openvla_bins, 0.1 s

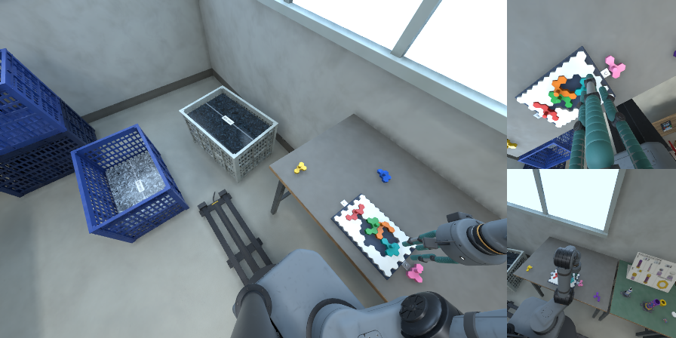R 521 261 576, 0 50 87, 69 63 -36, 32. Base. Camera 1504, 0 -51 -86

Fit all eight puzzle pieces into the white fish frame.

133 140 123 128 127 126 64 128 128 128
